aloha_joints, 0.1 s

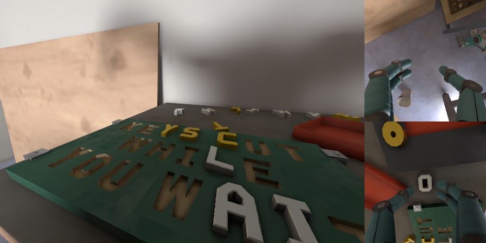R joints 95 81 -60 134 95 -89 -99, 382 -212 56, 1 0 -100, -100 8 -1, 45, tips 0 -31 146, 12 30 147, -12 31 147. L joints 80 142 -76 98 -58 78 -139, 252 636 153, 0 0 -100, -43 -90 0, 56, tips 0 37 145, 12 -35 147, -12 -36 146. Torso joints 387. Base. Camera 184 31 132, 88 32 -34, 34 -94 0
[1.400, 2.484, -1.331, 1.716, -1.005, 1.359, -2.426, 0.44, 0.000, 0.037, 0.145, 0.012, -0.035, 0.147, -0.012, -0.036, 0.146, 1.661, 1.412, -1.055, 2.335, 1.663, -1.559, -1.732, 0.35, 0.000, -0.031, 0.146, 0.012, 0.030, 0.147, -0.012, 0.031, 0.147, 0.387, 0.000, 0.000, 0.000]

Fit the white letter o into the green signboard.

[1.399, 2.483, -1.331, 1.716, -1.005, 1.359, -2.426, 0.44, 0.000, 0.037, 0.145, 0.012, -0.036, 0.147, -0.012, -0.036, 0.146, 1.654, 1.410, -1.058, 2.336, 1.654, -1.555, -1.730, 0.35, 0.000, -0.031, 0.146, 0.012, 0.030, 0.147, -0.012, 0.030, 0.147, 0.387, 0.000, 0.000, 0.000]
